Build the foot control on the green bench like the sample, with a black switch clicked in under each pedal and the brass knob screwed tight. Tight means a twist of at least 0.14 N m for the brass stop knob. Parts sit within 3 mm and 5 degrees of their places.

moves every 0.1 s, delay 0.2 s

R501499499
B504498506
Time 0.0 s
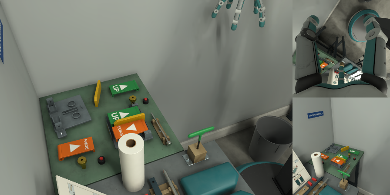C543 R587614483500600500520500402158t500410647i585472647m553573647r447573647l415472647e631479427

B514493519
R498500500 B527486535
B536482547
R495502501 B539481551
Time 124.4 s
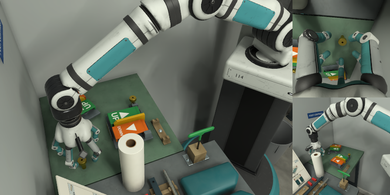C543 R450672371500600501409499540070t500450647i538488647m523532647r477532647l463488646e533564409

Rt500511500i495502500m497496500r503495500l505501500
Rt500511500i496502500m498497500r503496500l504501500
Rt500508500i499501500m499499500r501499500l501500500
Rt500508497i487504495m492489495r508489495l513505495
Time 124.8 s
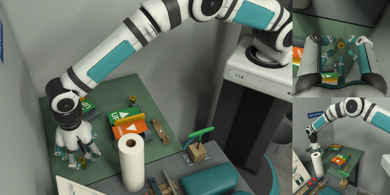C543 R450672369500600500407500536047t500464647i528491647m517523647r483524647l472491647e533564409

Rt500501500i499500500m499499500r500499500l501501500
Rt500502500i498500500m499499500r501498500l501501500
Rt500511496i488504494m493490494r507490494l511504494
Rt500502500i503499501m502503501r498503501l497499501
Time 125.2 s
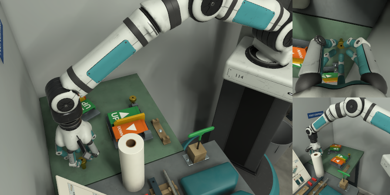C543 R450672369500600500407500536034t500472646i522493645m513518645r486519645l478493645e533564409

hold
hold
R500504501
R500509501500499499500
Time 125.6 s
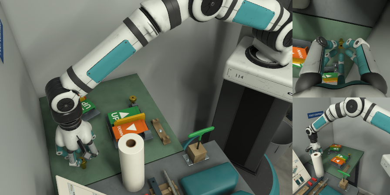C543 R450672369500600500407500537034t500474646i523492646m514520646r485520646l477493646e533564409

R500512501
R500511501
R501511501
R501508501
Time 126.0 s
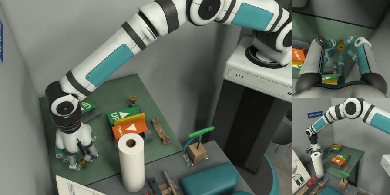C543 R450676370501600500407501536037t500474646i525492647m516522646r484522647l475492646e532568408

R502504501
hold
R501499500
Rt500501500i499501500m499499500r501498500l501500500
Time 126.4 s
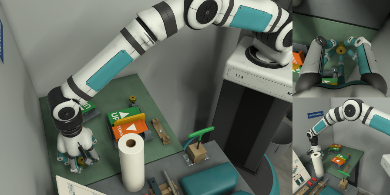C543 R450680370501600500407501536038t500474646i525492647m516522646r484522647l475492646e531569408

Rt500504500i495502500m497496500r503496500l504501500
hold
Rt500504501i495501500m497496500r503496500l504501500
Rt500504501i495501500m497496500r503496500l505501500
Rt500504500i496501500m498496500
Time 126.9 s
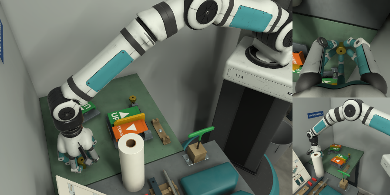C543 R450680370501600500407501536030t500477646i522493647m513519647r486518647l478493646e531569408

Rt500503498i495502498m497496498r504495497l505501498
Rt500508495i488504493m492490493r508489492l512504493
Rt500513492i481506488m488484488r512483488l518506489
Rt500514492i480507487m488484488r512484488l518507488
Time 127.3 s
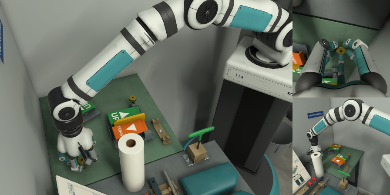C543 R450680370501600500407501536024t500480647i519494647m512516647r488516647l481493647e531569408

Ri481506488
Rl518506489
hold
R501497501t500512493
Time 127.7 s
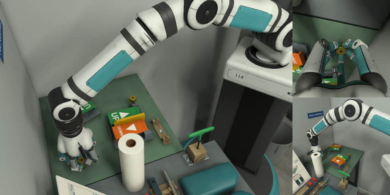C543 R450680370501600500407501536022t500481646i518494646m511515646r488515646l482494645e531569408

R501491501
R501484502499498500500
R498481510499490500500
R493481521500480500500
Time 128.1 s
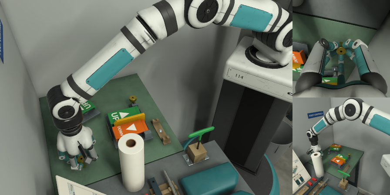C543 R450677370501600500406501535022t500481645i518494646m511515646r488515646l482494645e532567409

R489486532500469501500
R486491540500461501500
R486495544500457500500
R486495543500457500500l517507490
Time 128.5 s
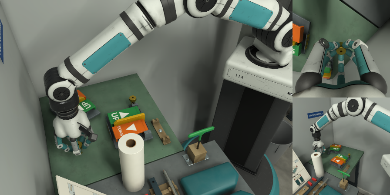C543 R445671383500600500400500491022t500481645i518494646m511515646r488515646l482494645e531563415

R487495540501460500500
R488495536501463501500
R491496527500472501500
R495497518500481500500
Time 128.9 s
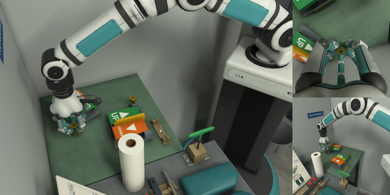C543 R438669401500600500424500435022t500481645i518494646m511515646r488515646l482494645e528564423

R498498509500490500500
hold
hold
R502498500
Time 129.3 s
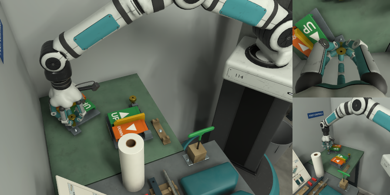C543 R437669406500600499437500422022t500481645i518494646m511515646r488515646l482494645e528564426

hold
hold
hold
R501503500501500500500
R501508501
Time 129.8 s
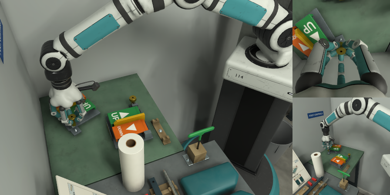C543 R437669406500600500437500423022t500481645i518494646m511515646r488515646l482494645e528564426

R501510501
R501509501
R501508500
R501506500
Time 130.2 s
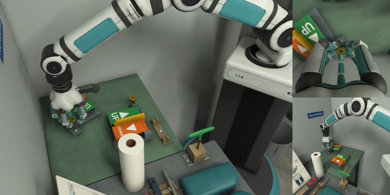C543 R437673406500600501437501423022t500481645i518494646m511515646r488515646l482494645e527567425

R501505500
R502504501
hold
hold
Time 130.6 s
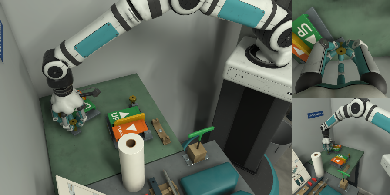C543 R437676406500600501437501423022t500481645i518494646m511515646r488515646l481494645e526568425

R501500500500508500500
R501500500500518500500
R501500500500531500500
R501500500500543500500
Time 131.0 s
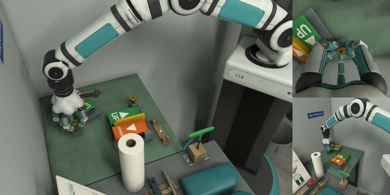C543 R437676406500600500430500428022t500481645i518494646m511515646r489515646l481494645e526568425

R501500500500548500500
R501500500500549500500
R502500500500549500500t500512494i481508488l518505489
R502500499500549500500
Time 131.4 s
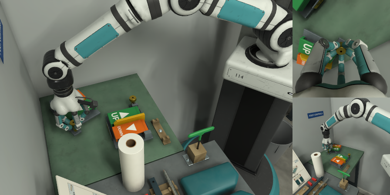C543 R436676406501600500401501484022t500481645i517493646m511515646r489516646l481494645e526569425

R501500499500549500500
R501500499500549500500
R501500499500549500500
R501500499500548500500
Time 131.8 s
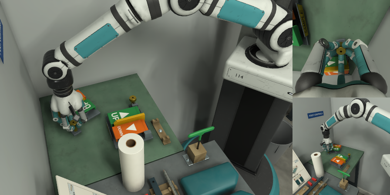C543 R436676406501600500417501556022t500481646i517494646m511515646r489515646l481494645e526569425

R501500499500548501500
R501500499500547501500
R501500499500536500500
R501500499499523500500
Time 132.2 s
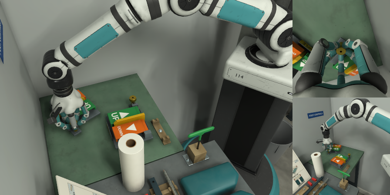C543 R436676406500600500476500597022t500481645i517494646m511515646r488516646l481494645e526569425

R501500499499512500500
hold
hold
R501498499t500508496i486506492m491488492r509487492l514504493
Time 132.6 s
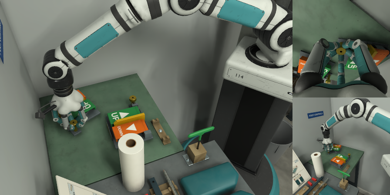C543 R436676406501600499507501600022t500481645i517494646m511515646r488516646l481494645e526569426

R501496499500498501500t500503499i495502498m497496498r503495498l505501498
R501496499500492501500t500499500i500499500m500501500r500501500l499500500
R501496500500482501500
R501496500500467500500t500499499i500499499m500500499r500500499
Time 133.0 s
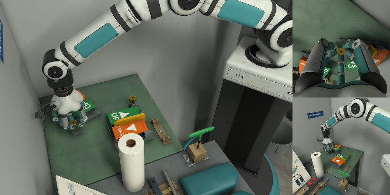C543 R436676406500600500505500600024t500480646i518494646m511516646r488516647l481494646e526568426

R501496500500454500500i500500499m501500499r500500499l500500499
R501498500500449501500t500497499i502499499m502501499r499502499l498499499
R501498500500448501500t500494501i507498500m505504500r497505500l494498500
R501498500500448500500r497505500l493498501
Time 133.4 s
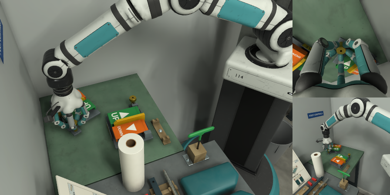C543 R436675406500600500452500587027t500479645i519494646m512518646r486518646l479493646e526568425

R501499500500448500500t500496501i505499501m503504501l496499501
R501499501500448500500
R501499501500449500500
R501499500500449500500
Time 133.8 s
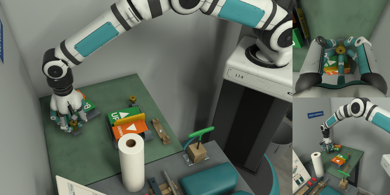C543 R436675406500600500403500526039t500473646i526492646m516522646r484522646l473491646e526568426

R502499500500448500500
R502499500500448501500
R501498500500448501500
R501498500501448500500
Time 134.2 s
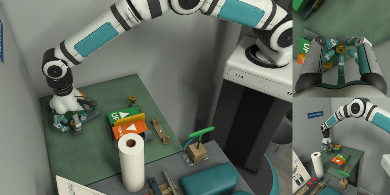C543 R436676406500600499419500441040t500472646i526492646m516522646r483523646l473491646e526568426

R501499500501448500500
R501499500500449500500
R501499501500449500500
R502499501500448500500
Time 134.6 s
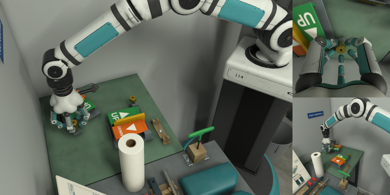C543 R436675406500600500476500403040t500472646i526492646m516522646r483523646l473491646e526568425

R502499500500448500500
R501498500500448500500
R501498500500448500500
R502499500500449500500
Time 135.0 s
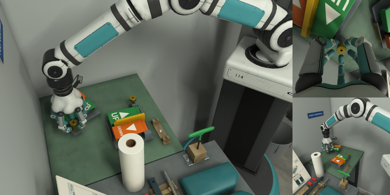C543 R436676406500600500552500415040t500472646i526492646m516522646r483523646l473491646e526568425

R502499500500451501500t500501500i499500500m499499500l501500500
R501499501500462501500t500504500i496501500m497496500r502497500l504501500
R501499501500476500500t500508500m495494500r504494500l507502500
R501500500500488500500t500504500i496501500m497496500r506492500l504501500
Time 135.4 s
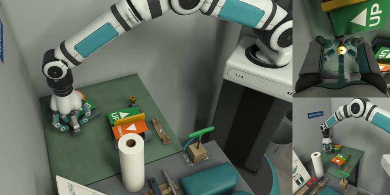C543 R436676406500600500596500473039t500473646i526492646m516522646r483523646l474491646e526568425

R501500500500498500500t500504500i496501500m497496500r503497500l504502500
R501500500500508500500t500504500i496501500m500499500r503496500l504502500
R501500500500518500500t500502500i498501500r500499500l502501500
R501500500499533500500t500502499i496502498m496495497r503495498l503501498
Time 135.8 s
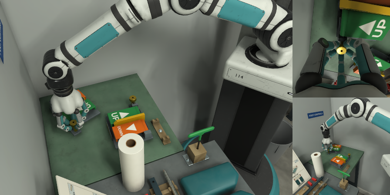C543 R436676406500600500599500487026t500479646i521493647m513518647r488517647l479493646e526568425

R501500500500546500500t500504497i492503496m492491495r506491495l507502496
R501500500500551500500t500506496i490504494m491490494r507490494l509502495
R501499500500552501500t500507496i490505494r507490493l509503495
R501499500500552501500i489505493m491490493r507490493l509503494
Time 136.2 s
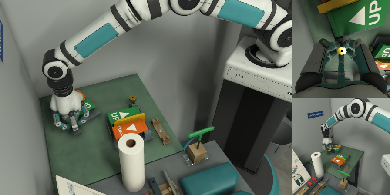C543 R436676406500600500577500436024t500480646i520493646m513516646r489516646l482494645e526569425

R501499500500552500500i489505494l509503495
R501499500500552500500
R501498500500552500500r508491494
R501498500500552500500
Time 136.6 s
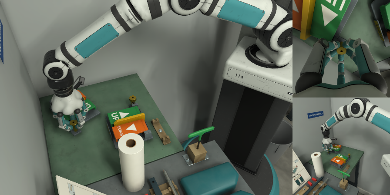C543 R436676406500600500508500400023t500480646i519493645m512516646r489515646l482494645e526568425

R501499500500553500500
R501498500500553501500
R501498500500552501500
R501498499499552500500
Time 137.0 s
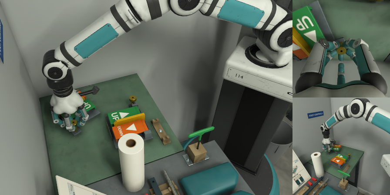C543 R436676406500600500434501425023t500480646i519493646m512515646r489515646l482494645e526568425

R501498499499552500500
R501498499500552501500
R501498499500552501500
R500498499500552500500
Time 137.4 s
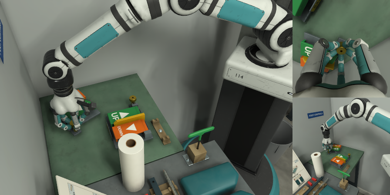C543 R436676406500600500400500495023t500480646i519493645m512516646r488515646l482494645e526568425

R500498499500552500500
R500498499500552501500
R500498499499552501500
R500498499499552501500
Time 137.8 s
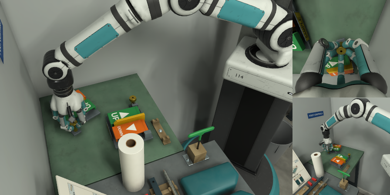C543 R437677406500600501427500568023t500480646i519493645m511516646r488515646l482494645e526568425

R500498500500550500500
R500498500500538500500
R500498500500524501500
R500498500500512501500t500508496i491505495m493491494r510491493
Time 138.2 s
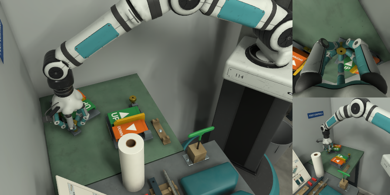C543 R437677406501600500499500600023t500481645i518493645m511516646r488515646l482494645e526569425

hold
hold
R500498500
hold
